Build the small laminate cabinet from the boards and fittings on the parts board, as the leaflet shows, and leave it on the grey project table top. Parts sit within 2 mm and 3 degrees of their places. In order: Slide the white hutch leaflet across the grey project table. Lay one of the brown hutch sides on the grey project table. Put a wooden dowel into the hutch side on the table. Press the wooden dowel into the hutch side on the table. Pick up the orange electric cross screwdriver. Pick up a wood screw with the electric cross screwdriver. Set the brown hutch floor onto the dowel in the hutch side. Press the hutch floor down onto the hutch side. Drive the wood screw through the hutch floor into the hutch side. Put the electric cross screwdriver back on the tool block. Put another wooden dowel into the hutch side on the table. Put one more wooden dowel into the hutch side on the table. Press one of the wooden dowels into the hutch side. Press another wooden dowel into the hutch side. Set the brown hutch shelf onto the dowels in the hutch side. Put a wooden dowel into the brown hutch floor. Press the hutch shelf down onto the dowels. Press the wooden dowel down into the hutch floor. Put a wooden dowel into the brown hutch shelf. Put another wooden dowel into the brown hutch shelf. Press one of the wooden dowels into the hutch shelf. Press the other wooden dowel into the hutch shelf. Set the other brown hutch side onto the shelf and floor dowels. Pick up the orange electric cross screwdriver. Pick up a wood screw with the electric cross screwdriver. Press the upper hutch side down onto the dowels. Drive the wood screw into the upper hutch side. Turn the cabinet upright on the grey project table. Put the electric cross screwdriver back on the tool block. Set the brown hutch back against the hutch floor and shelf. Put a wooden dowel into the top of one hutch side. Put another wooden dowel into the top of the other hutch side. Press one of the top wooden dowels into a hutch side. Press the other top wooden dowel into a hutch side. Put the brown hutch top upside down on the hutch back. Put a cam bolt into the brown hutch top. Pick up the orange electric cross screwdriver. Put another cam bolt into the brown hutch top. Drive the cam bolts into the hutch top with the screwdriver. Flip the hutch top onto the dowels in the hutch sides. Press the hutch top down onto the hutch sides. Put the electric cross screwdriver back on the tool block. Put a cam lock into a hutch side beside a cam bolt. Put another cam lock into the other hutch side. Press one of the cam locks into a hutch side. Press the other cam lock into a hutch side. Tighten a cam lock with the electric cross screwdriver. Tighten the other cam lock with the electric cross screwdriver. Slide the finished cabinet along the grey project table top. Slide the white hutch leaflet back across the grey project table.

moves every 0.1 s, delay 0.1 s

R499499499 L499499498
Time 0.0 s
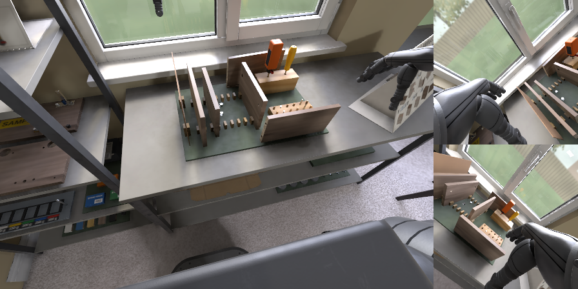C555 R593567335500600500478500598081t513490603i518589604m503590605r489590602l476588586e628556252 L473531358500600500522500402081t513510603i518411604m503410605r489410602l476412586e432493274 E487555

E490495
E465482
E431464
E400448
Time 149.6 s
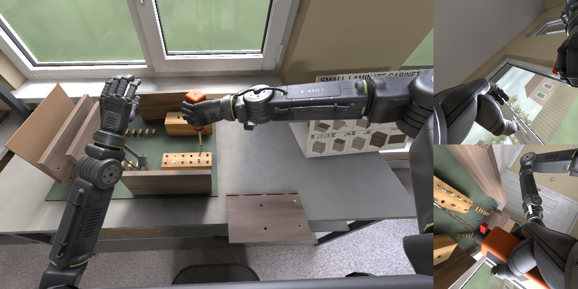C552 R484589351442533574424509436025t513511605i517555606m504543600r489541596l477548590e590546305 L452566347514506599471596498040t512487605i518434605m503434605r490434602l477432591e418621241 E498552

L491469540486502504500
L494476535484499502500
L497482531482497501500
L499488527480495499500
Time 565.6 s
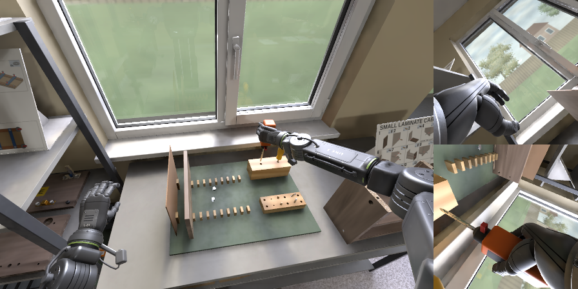C542 R554621402516536592401504516028t513516606i522566609m504548600r490547598l472570593e601576296 L431612321495557582504582443040t513488604i518434605m503435605r489434602l477432591e413617201 E491542

R500501499501499500500
R500505499501499499500
R501508498502499499500
R501507498
R501505498501500499500
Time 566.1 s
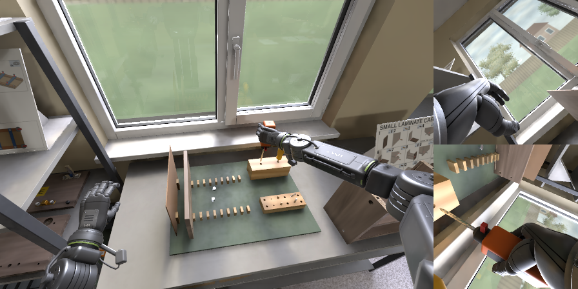C542 R554622402516535593401504515028t513516606i522566609m504548600r490547598l472570593e601579296 L431612321495557582504582443040t513488604i518434605m503435605r489434602l477432591e413617201 E491542

R500502498501500499500
hold
hold
R500499499
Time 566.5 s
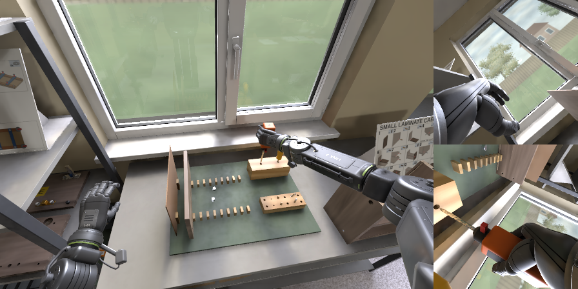C542 R554624402516533593401505515028t513516606i522566609m504548600r490547598l472570593e600581295 L431612321495557582504582443040t513488604i518434605m503435605r489434602l477432591e413617201 E491542

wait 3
R500499498
R501501498499499500500
R501503498
R501504499
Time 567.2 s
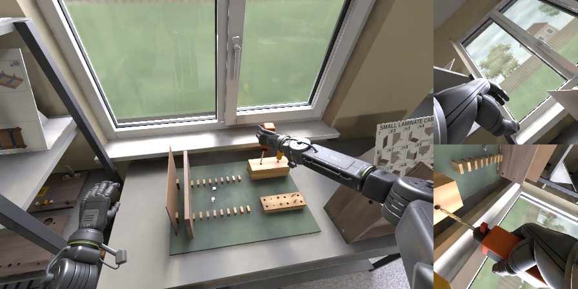C542 R554624402515533593401505515028t513516606i522566609m504548600r490547598l472570593e600582295 L431612321495557582504582443040t513488604i518434605m503435605r489434602l477432591e413617201 E491542

R500505499
R500505498
R500505498
R499504498
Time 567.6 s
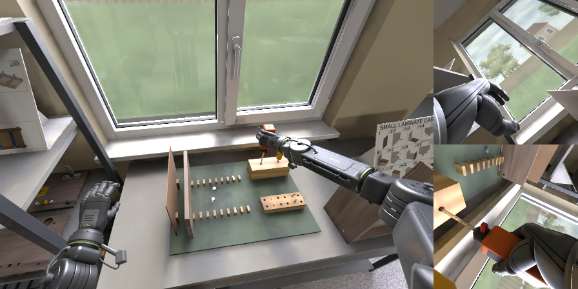C542 R555626402515534593401505514028t513516606i522566609m504548600r490547598l472570593e599583295 L431612321495558582504582443040t513488604i518434605m503435605r489434602l477432591e413617201 E491542

hold
hold
hold
R500507499
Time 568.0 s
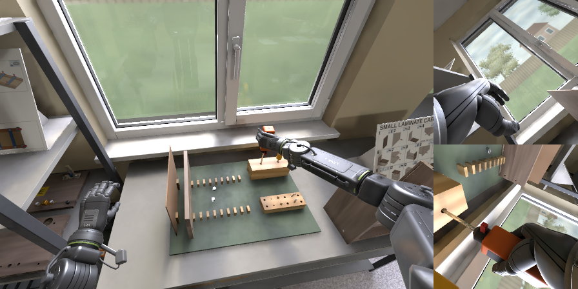C542 R555628402515534593401505514028t513516606i522566609m504548600r490547598l472570593e599585294 L431612321495557582504582443040t513488604i518434605m503435605r489434602l477432591e413617201 E491542

R500515499
R500523499
R499524498
R500523498
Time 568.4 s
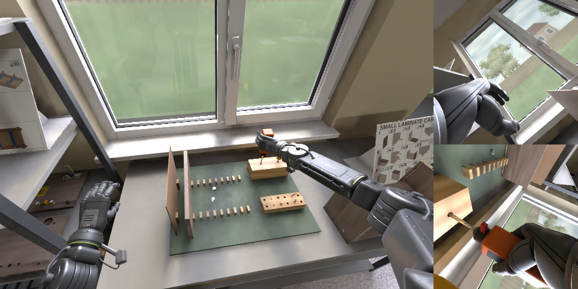C542 R555633402515534593401505514028t513516606i522566609m504548600r490547598l472570593e597589294 L431612321495558582504582443040t513488604i518434605m503435605r489434602l477432591e413617201 E491542

R500520498
R500516498
R499512498
R500507498
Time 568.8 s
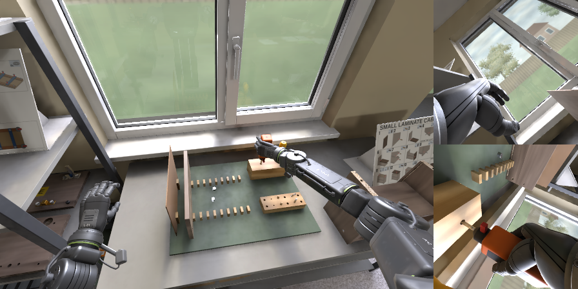C542 R555640402515534593401505514028t513516606i522566609m504548600r490547598l472570593e592596292 L431612321495558582504582443040t513488604i518434605m503435605r489434602l477432591e413617201 E491542

hold
hold
hold
hold
